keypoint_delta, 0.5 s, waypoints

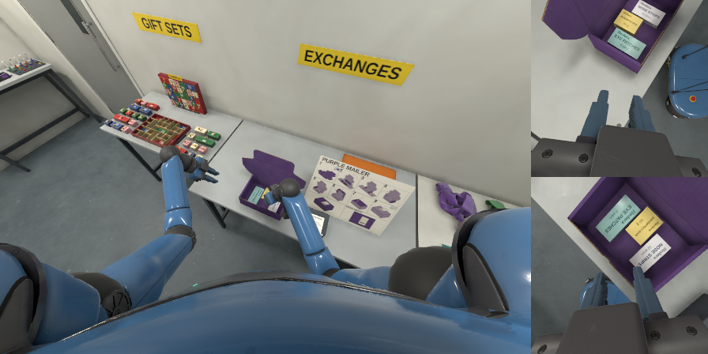R 21 743 367, -28 92 29, 86 10 51, 36. L -239 703 460, 53 84 11, -3 14 -99, 30. Base. Camera 928, 0 84 55, 100 0 0

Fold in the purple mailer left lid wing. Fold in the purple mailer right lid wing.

R501500501500501500500501500 L501500501 B517616359
